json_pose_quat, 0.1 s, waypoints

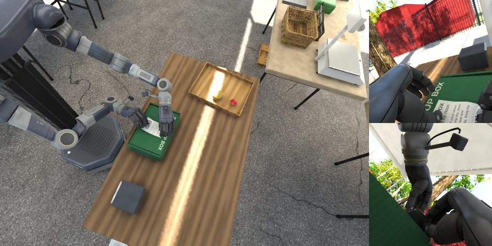R 580 54 109, 86 -33 -39, 44 10 89, 0, tips 15 42 123, 21 53 125, 4 52 125, -12 47 121, -27 50 109. L 677 42 116, 7 -53 -85, -55 69 -47, 36, tips 15 -21 124, 21 -72 125, 4 -72 125, -12 -73 122, -27 -76 109. Base. Camera 873 -298 1015, -10 43 -90, 93 37 7
{"right": {"position": [0.580, 0.054, 0.109], "rotation": [0.492, 0.621, 0.554, 0.256], "gripper": 0.000, "thumb": [0.015, 0.042, 0.123], "index": [0.021, 0.053, 0.125], "middle": [0.004, 0.052, 0.125], "ring": [-0.012, 0.047, 0.121], "little": [-0.027, 0.050, 0.109]}, "left": {"position": [0.677, 0.042, 0.116], "rotation": [0.048, 0.285, -0.918, 0.272], "gripper": 0.036, "thumb": [0.015, -0.021, 0.124], "index": [0.021, -0.072, 0.125], "middle": [0.004, -0.072, 0.125], "ring": [-0.012, -0.073, 0.122], "little": [-0.027, -0.076, 0.109]}, "base": [0.000, 0.000, 0.000]}

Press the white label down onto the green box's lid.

{"right": {"position": [0.580, 0.055, 0.110], "thumb": [0.017, 0.053, 0.119], "index": [0.020, 0.045, 0.122], "middle": [0.004, 0.048, 0.122], "ring": [-0.012, 0.046, 0.121]}, "left": {"position": [0.677, 0.043, 0.109], "rotation": [0.050, 0.280, -0.920, 0.269], "gripper": 0.037, "middle": [0.004, -0.073, 0.125]}, "base": [0.000, 0.001, 0.000]}
